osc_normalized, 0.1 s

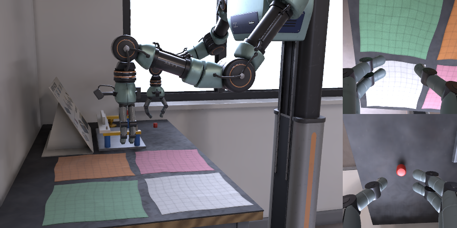R 334 -575 67, -1 0 -100, 100 -1 -1, 40, tips 0 -29 146, 12 28 147, -12 28 147. L 566 236 177, 1 0 -100, 5 -100 0, 45, tips 0 32 145, 12 -31 147, -12 -30 146. Base. Camera 656 1197 426, -22 -96 -19, -98 22 1

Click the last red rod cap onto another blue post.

[0.002, 0.000, 0.001, 0.000, 0.000, 0.000, 0.37, 0.000, 0.000, 0.000, 0.000, 0.000, 0.000, 0.000, 0.000, 0.000, 0.000, 0.000, 0.000, 0.000, 0.000, 0.000, 0.29, 0.000, 0.000, 0.000, 0.000, 0.000, 0.000, 0.000, 0.000, 0.000, 0.000, 0.000, 0.000]
